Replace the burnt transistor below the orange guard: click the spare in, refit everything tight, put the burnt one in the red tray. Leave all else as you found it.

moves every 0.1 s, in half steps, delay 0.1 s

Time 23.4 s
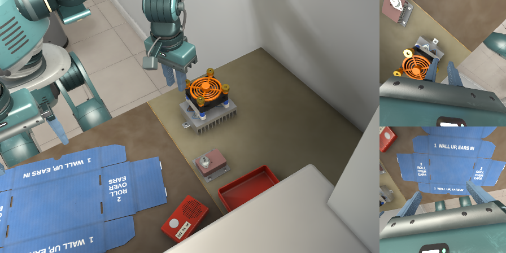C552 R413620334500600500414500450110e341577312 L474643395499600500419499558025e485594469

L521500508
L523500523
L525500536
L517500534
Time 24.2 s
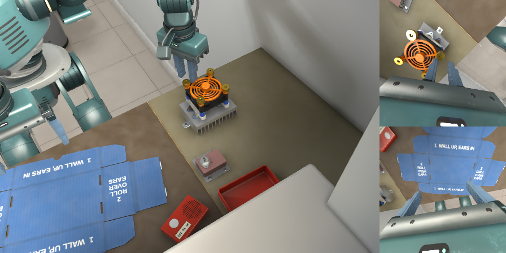C552 R413620335500600500414500450110e341577312 L480643403500600500418500558025e481593477

L478500510
L482500503
L483500494
L478500478
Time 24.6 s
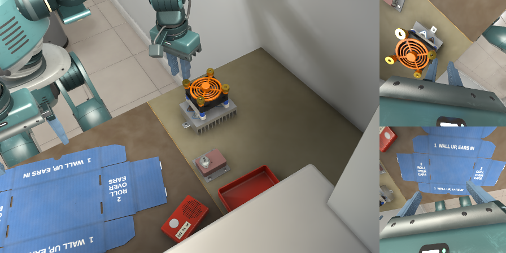C552 R413620335500600500414500450110e341577312 L476643404500600500418500558025e480592479

L477500465
L482500468
L493500477
L504500481
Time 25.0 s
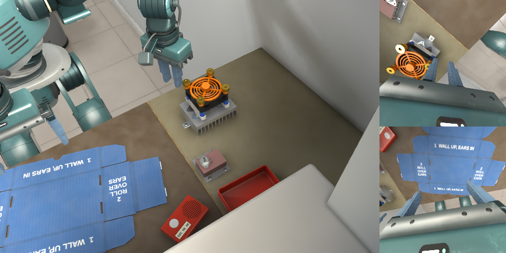C552 R413620334500600500414500450110e341577312 L472642398500600500419500558025e484593472

Re502500501 L514500480e508496484
L519500484
L523498488
L522502499
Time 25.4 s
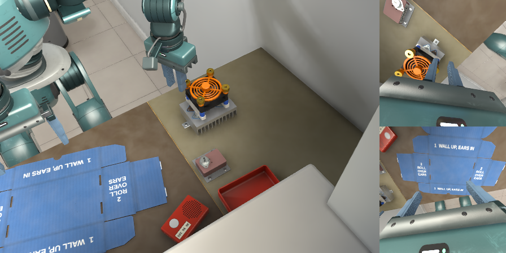C552 R413620334500600500414500450110e341577312 L474642395500600500419500558025e485593469

L519500507
L518500513
L517500515
L510500511
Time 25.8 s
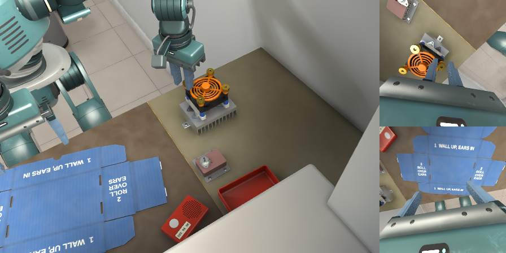C552 R413620334500600500414500450110e341577312 L479643396500600500419500558025e485593470

hold
hold
L500500500500500500490
hold
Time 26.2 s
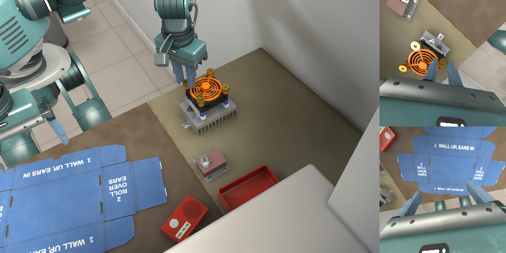C552 R413620334500600500414500450110e341577312 L480643397500600500419500558025e484593472

hold
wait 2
L500496500
L500494500
hold
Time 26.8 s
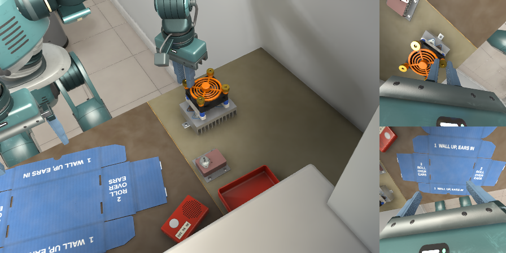C552 R413620334500600500414500450110e341577312 L480642397500600500419500558019e484593472

hold
hold
L500488500
L502478501
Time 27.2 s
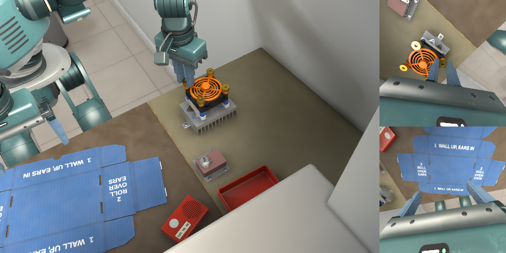C552 R413620334500600500414500450110e341577312 L480642397500600500419500558019e484593472

L513480510500508500500
L525484524500516500500
L544490543500520500500
L561496558500520500500
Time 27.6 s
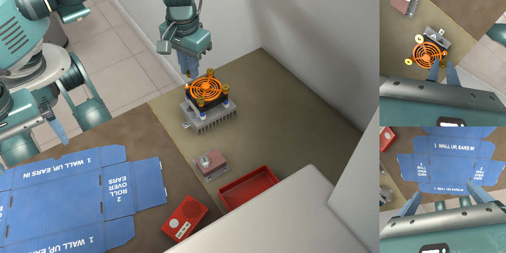C552 R413620334500600500414500450110e341577312 L483638400500600500422500563019e483592474

L574500568501520498500
L578502572499520497500e470502550
L574506570501522498500e473504542
L571516568501522498500e479504532
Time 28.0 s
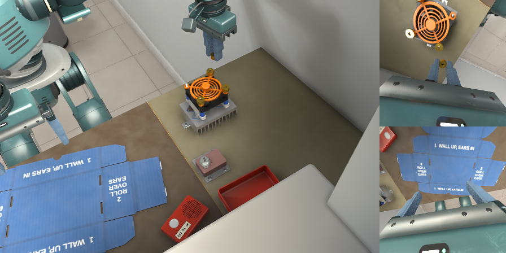C552 R413620334500600500414500450110e341577312 L500637416500600500434500575019e476592485

L559540554500520500500
L542566539500520500500
L523588521501516498500
L509596505501508498500
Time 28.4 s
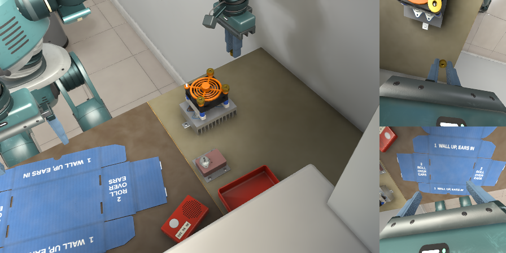C552 R413620335500600500414500450110e341577312 L511646426499600500446500584019e472592490

L503584499500504500500
L500566500
L498544499
L498524499
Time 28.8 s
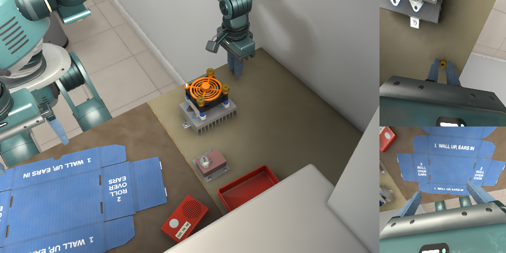C552 R413620334500600500414500450110e341577312 L512665427499600500449499586019e474592489

L500510500
hold
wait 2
L500502500500500500510
L500500500500500500508
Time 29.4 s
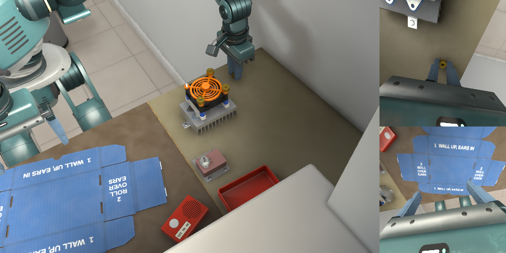C552 R413620334500600500414500450110e341577312 L512668427499600500449500586019e474592488

L500500500
hold
L500498500
L500486500
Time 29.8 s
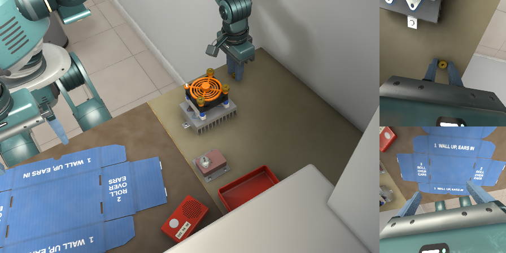C552 R413620334500600500414500450110e341577312 L512668427500600500449500586027e474592488

L500468500500504500500
L499442502500524500500e492504514
L498418499501548498500e491506511
L498404492501558498500e496506502
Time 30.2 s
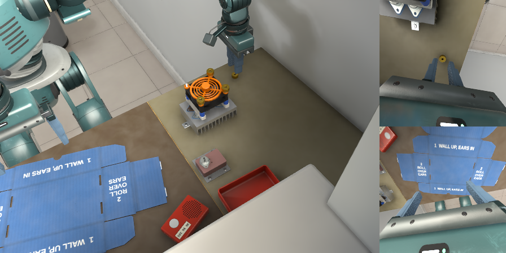C552 R413620334500600500414500450110e341577312 L512658427500600500461500592027e473592490

L494404483500558500500
L489422456500558500500
L482448429500558500500
L478472408502558501500
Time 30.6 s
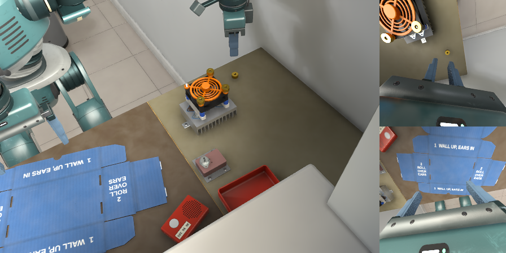C552 R413620335500600500414500450110e341577312 L510639420500600500506500600027e475593488

L476492399502558501500
L476500399500558500500
L478502412500556500500
L484500437500556500500
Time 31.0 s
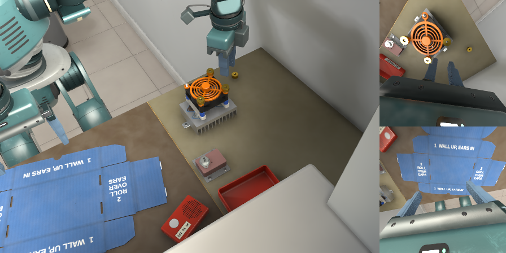C552 R413620334500600500414500450110e341577312 L505637398500600500549500587027e484593471

L490500462498554499500
L497500482498534499500
hold
L500500500
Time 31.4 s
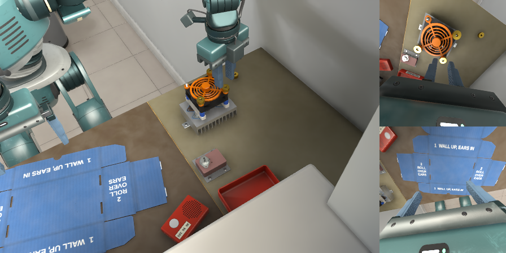C552 R413620335500600500414500450110e341577312 L503637391500600500574500568027e487593463

hold
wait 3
L501500503
hold
hold
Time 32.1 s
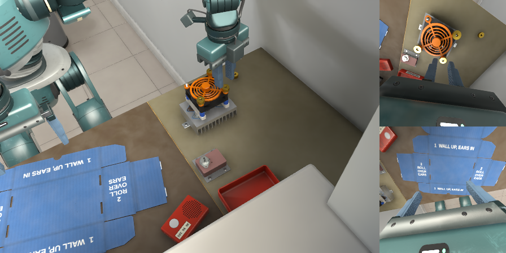C552 R413620334500600500414500450110e341577312 L503637391500600500573500568027e487593463

hold
L501514498
L504526498
L503530499
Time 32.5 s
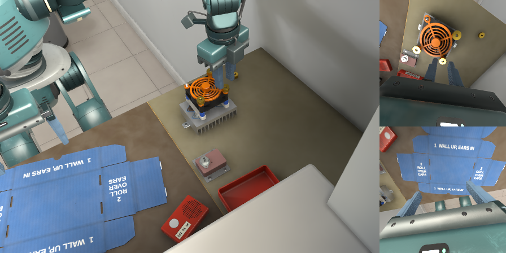C552 R413620334500600500414500450110e341577312 L503638391500600500573500568027e487593463

L500524500500494500482
L500514500499456502500
L500504500499414502500
L502502501500396500500
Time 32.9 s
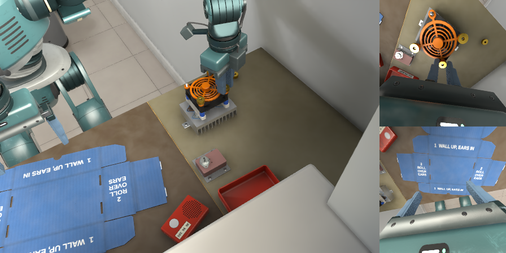C552 R413620334500600500414500450110e341577312 L503643391500600500563500578019e487594464

L502502501500394500500
L502502501499392502500
L502502501499392502500e500494500
L502502501499392502500
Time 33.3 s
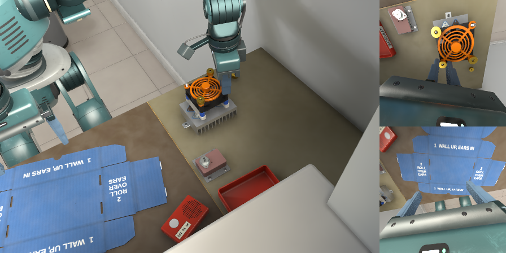C552 R413620334500600500414500450110e341577312 L503643391500600500477500597018e487594464

L502502501499392502500
L502502501500392500500
L502502501500400500500
L502502501500436500500
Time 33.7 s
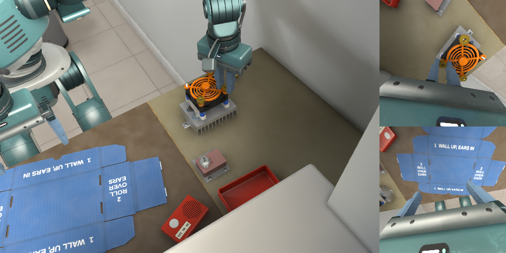C552 R413620334500600500414500450110e341576312 L504643391500600499414501550018e487594464

hold
hold
hold
L502502501500500500510
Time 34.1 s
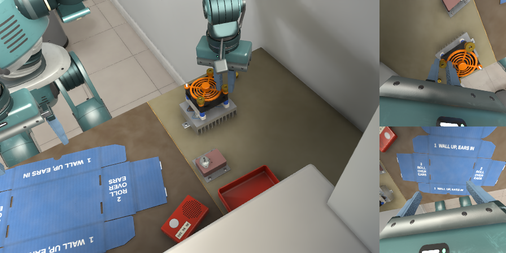C552 R413620334500600500414500450110e341576312 L504643391501600500406501533018e487594464

L503502499500500500507
L505500499
L505498496
L500498488
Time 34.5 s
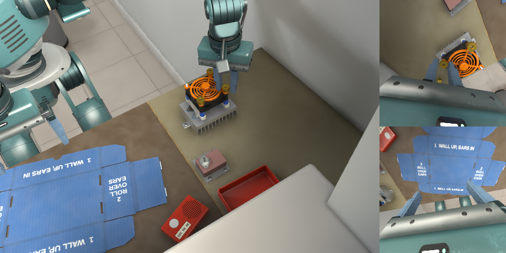C552 R413620334500600500414500450110e341576312 L504643391500600500406501533025e487594464

L496500479
L499500478
L504500481
L512498484
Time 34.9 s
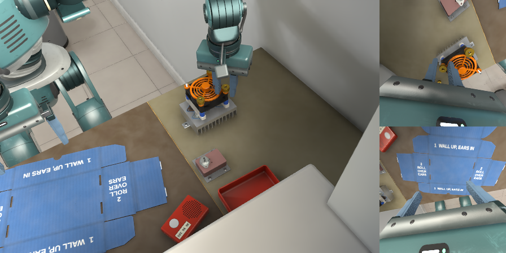C552 R413620335500600500414500450110e341576312 L503643387500600500406500533026e488594461

L520498486500500500500
L526498492
L524500498
L519500504
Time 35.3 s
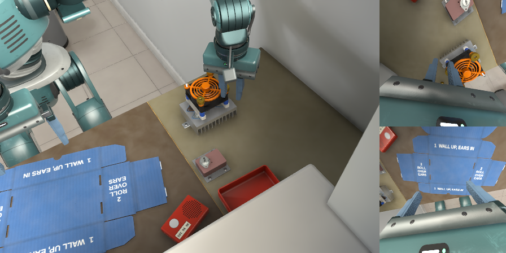C552 R413620334500600500414500450110e341576312 L507643385500600500406500533025e489595457

L514500511
L516500528
L515500542
L505500538
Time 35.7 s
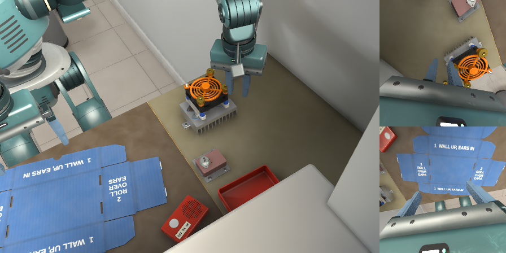C552 R413620334500600500414500450110e341576312 L511643388500600500406500533024e488595458

L497500524
L488500516
L481500512
L475500506
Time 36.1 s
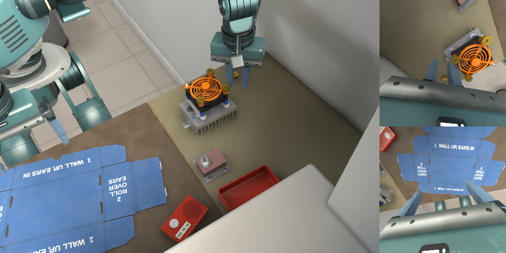C552 R413620335500600500414500450110e341576312 L511643393500600500406500533025e487594464

L477500503
L479500497
L482500487
L484500469
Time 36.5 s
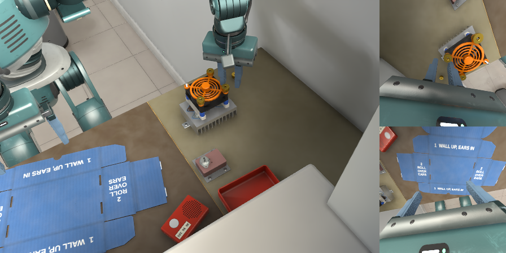C552 R413620335500600500414500450110e341576312 L507643394500600500406500533025e486594466

L485500456
L494500464
L503500476
L512498484
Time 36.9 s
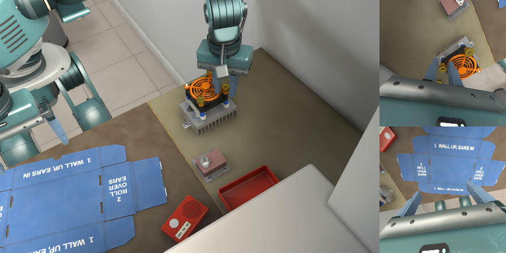C552 R413620334500600500414500450110e341576312 L503643387500600501406499533026e488595460

L521498485
L526500488
L526500492
L521500501
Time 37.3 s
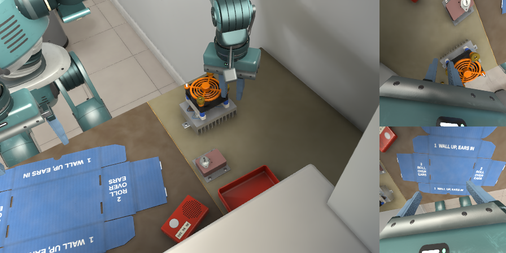C552 R413620334500600500414500450110e341576312 L507643385500600500406500533025e489595457

L516498512
L516500528
L517500538
L508500533
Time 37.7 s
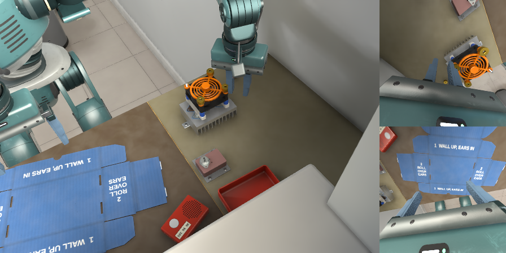C552 R413620334500600500414500450110e341576312 L511643387500600500406500533025e488595458

L497500524
L487500518
L482500515
L476500509
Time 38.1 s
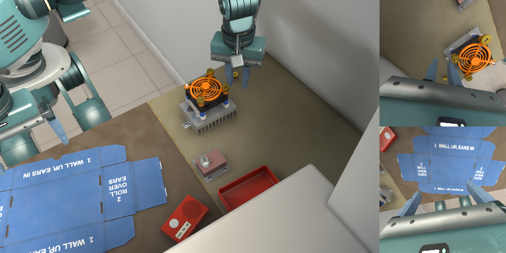C552 R413620334500600500414500450110e341576312 L510643394500600500406500533025e487594464

L475500503
L479500497
L483500490
L485500482
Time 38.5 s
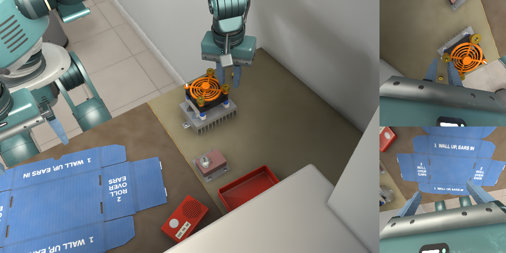C552 R413620334500600500414500450110e341576312 L506643394500600500406500533025e486594466

L488500481
L496500488
hold
L500500500
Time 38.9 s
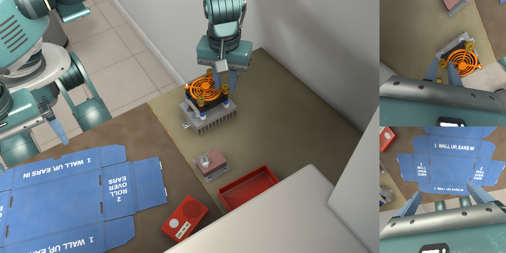C552 R413620334500600500414500450110e341576312 L504643391500600500406500533025e487594464

L500500500500500500490
hold
L500500500
hold
hold
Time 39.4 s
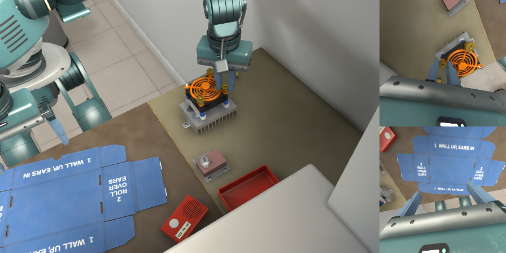C552 R413620334500600500414500450110e341576312 L504643391500600500406500533019e487594463

L500496500
L500494500
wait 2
L500494500498454499500
L500494500498408499500
L500494500500394500500
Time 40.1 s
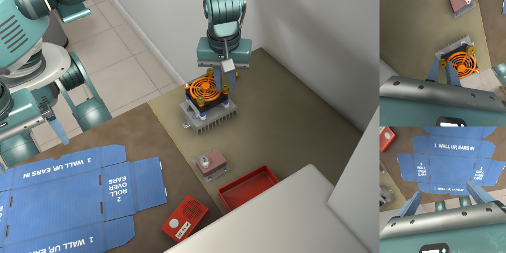C552 R413620334500600500414500450110e341576312 L504643391500600500400500509019e487595464

L500494500499394502500e501494498
L500494500499392502500
L500494500500392500500
L500496500500390500500
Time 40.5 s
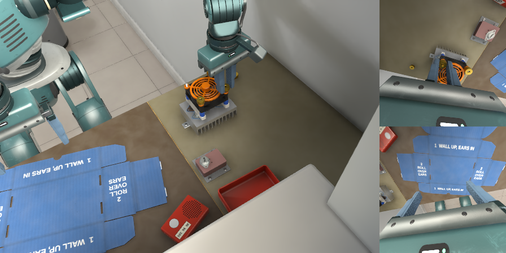C552 R413620334500600500414500450110e341576312 L504643391500600500418500442019e487594464

L500500500499394502500
L499500502499392502500
L499500502501392503500
L500502500502392501500
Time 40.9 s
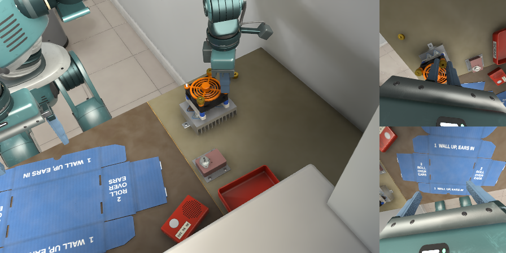C552 R413620334500600500414500450110e341576312 L504642391500600500488500401019e487594464

L500500500500398500500
L500500500500438500500
L499500502500480500500
hold
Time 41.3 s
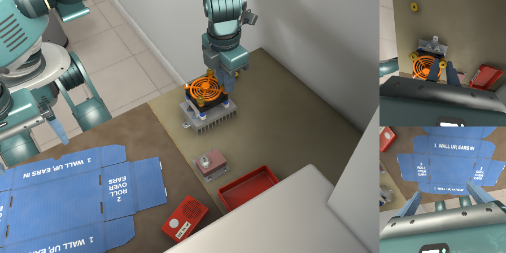C552 R413620334500600500414500450110e341576312 L504642391500600501553500415019e487595463

L500500500
L500498500500500500500
L500490500
L502480501500506500500
L507478509500532500500
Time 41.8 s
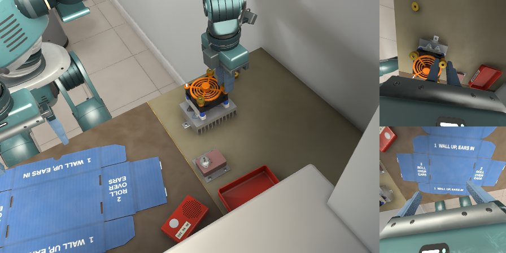C552 R413620334500600500414500450110e341576312 L504641391500600501554500416019e487595463

L518482520500560500500
L537490539500578500500
L552498557500586500500
L560508564500586500500
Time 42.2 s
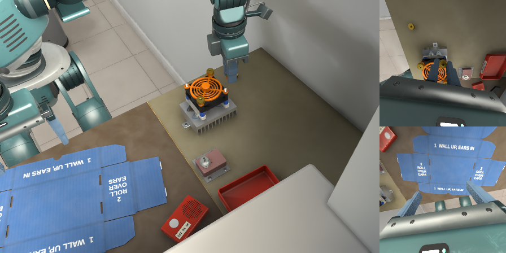C552 R413620334500600500414500450110e341576312 L508637396500600500516500401019e486593466

L560522564501588498500
L546548551501588498500
L531572535501582498500
L516588516501560498500
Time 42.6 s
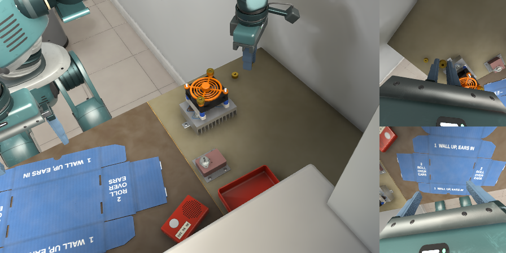C552 R413620335500600500414500450110e341576312 L520643409500600500452500412019e483592474

L506592506500532500500
L500580500500512500500
L500564500
L501540498
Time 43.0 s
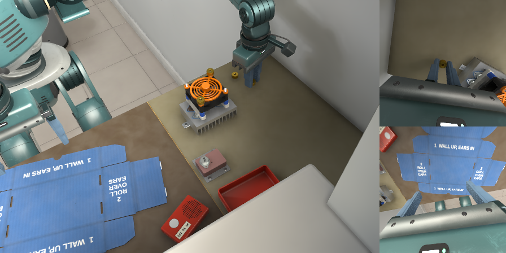C552 R413620334500600500414500450110e341576312 L522662411500600501428500430019e483593473

L499522497
L500508500
L499502502
L499502502500500500500
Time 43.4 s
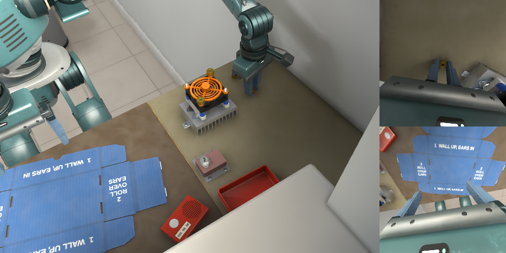C552 R413620334500600500414500450110e341576312 L522668411500600500428500430019e484595472

hold
L499502502500500500510
L499502502500500500508
hold
hold
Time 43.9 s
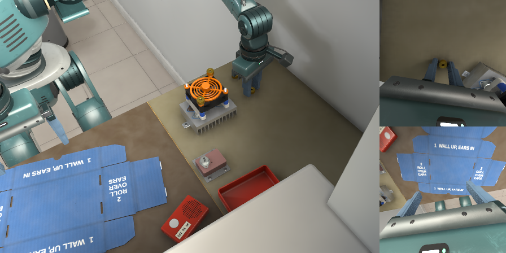C552 R413620334500600500414500450110e341576312 L522668411500600500428500430027e483594473

L501498498
L501488498
L500476500500506500500
L499454502500532500500
L498432499500560500500
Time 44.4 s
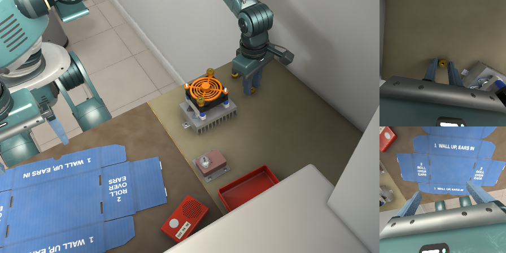C552 R413620334500600500414500450110e341576312 L522665411500600500427500432027e483594473

L498416499500576500500
L494408499500584500500
L476418497500584500500
L456434492501584498500
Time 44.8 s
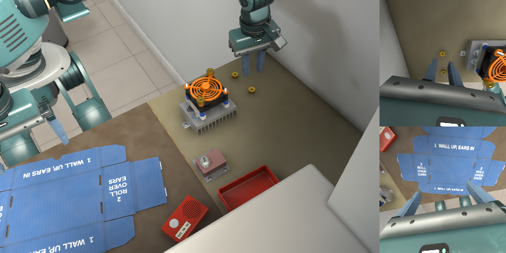C552 R413620334500600500414500450110e341576312 L521648411500600500402500479027e482592475

L433458488501584498500
L414478483502586501500
L417492483502584501500
L428500485500584500500
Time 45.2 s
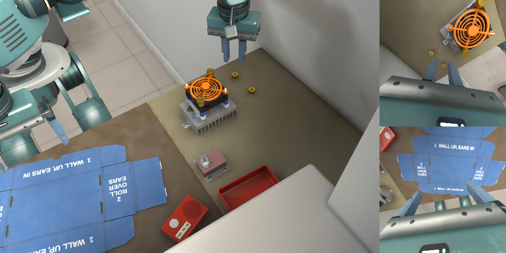C552 R413620334500600500414500450110e341576312 L510638409501600500406501535027e481590478

L446502489500586500500
L466500494500584500500
L485500498500582500500
L497500501500582500500
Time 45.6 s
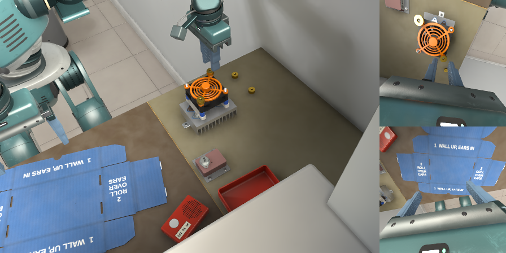C552 R413620334500600500414500450110e341576312 L495637406501600500455500589027e480589479

L500500500500584500500
L501500498500584500500
L501500498500582500500
L500500500500582500500
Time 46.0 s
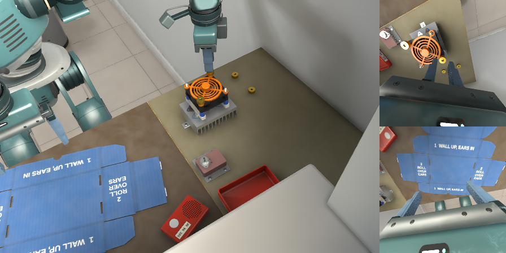C552 R413620334500600500414500450110e341576312 L495637406500600500516500599027e480589479

L500500500501584498500
L500500500501578498500
L500500500500548500500
hold
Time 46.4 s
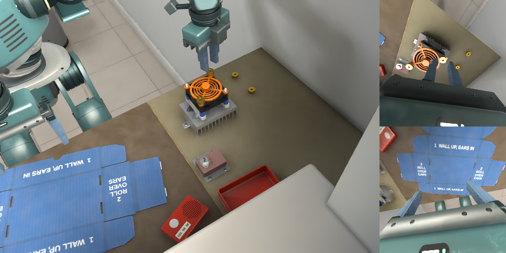C552 R413620334500600500414500450110e341576312 L495637406500600500566500576027e480589479

hold
hold
L500514500
L502526501
